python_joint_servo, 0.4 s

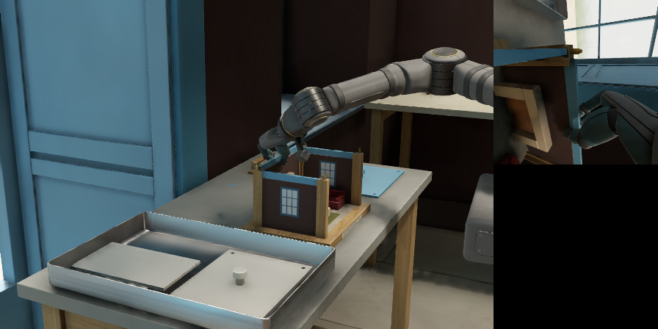R joints 44 81 80 96 -135 84 45, 599 -48 135, 2 -64 -76, 100 1 1, 2, tips 13 31 104, 18 46 105, 4 45 106. Torso joints 560. Base. Camera 105 1272 538, 38 -88 -28, -92 -40 0
arm.servo_j([0.765, 1.414, 1.401, 1.677, -2.360, 1.465, 0.779])
arm.gripper.move(0.002)
arm.move_thumb(0.013, 0.031, 0.104)
arm.move_index(0.018, 0.046, 0.105)
arm.move_middle(0.004, 0.045, 0.106)
torso.move(0.560)
base.move(0.000, 0.000, 0.000)

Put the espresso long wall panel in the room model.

arm.servo_j([0.764, 1.421, 1.387, 1.678, -2.369, 1.456, 0.791])
arm.gripper.move(0.008)
arm.move_thumb(0.013, 0.028, 0.104)
arm.move_index(0.018, 0.049, 0.105)
arm.move_middle(0.004, 0.048, 0.105)
